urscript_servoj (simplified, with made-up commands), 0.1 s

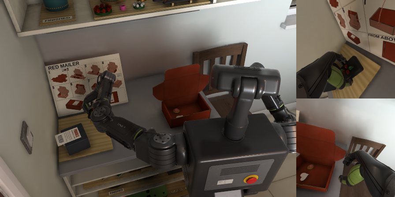R joints 43 33 -18 116 47 -91 46, 518 -160 983, 9 41 -91, 100 -1 10, 40, tips 15 20 124, 24 74 125, 6 74 125, -10 40 66, -22 39 60. L joints 75 45 -71 53 40 -101 80, 545 521 864, -26 1 -97, -13 -99 3, 52, tips 15 -15 124, 23 -81 126, 6 -81 125, -10 -42 56, -22 -42 51. Torso joints 364. Base. Camera -445 299 1794, 75 -6 -66, -11 -99 -3
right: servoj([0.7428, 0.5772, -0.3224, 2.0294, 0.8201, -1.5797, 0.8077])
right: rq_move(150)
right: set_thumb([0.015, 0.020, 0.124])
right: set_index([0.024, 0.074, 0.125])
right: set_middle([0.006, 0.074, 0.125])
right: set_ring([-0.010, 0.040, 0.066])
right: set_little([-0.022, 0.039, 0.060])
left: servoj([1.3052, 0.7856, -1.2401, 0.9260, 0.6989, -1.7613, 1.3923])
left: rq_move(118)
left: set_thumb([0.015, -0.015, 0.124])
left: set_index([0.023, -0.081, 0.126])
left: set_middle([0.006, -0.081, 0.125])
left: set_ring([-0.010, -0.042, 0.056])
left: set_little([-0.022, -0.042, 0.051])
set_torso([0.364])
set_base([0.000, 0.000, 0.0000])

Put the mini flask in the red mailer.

right: set_thumb([0.015, 0.020, 0.125])
right: set_middle([0.006, 0.074, 0.126])
right: set_ring([-0.010, 0.040, 0.067])
right: set_little([-0.021, 0.039, 0.059])
left: servoj([1.3441, 0.7916, -1.2292, 0.9390, 0.6934, -1.8048, 1.3642])
left: rq_move(157)
left: set_thumb([0.016, -0.044, 0.117])
left: set_index([0.022, -0.066, 0.124])
left: set_middle([0.005, -0.065, 0.121])
left: set_ring([-0.010, -0.043, 0.056])
left: set_little([-0.021, -0.042, 0.051])
set_base([0.000, 0.000, 0.0002])
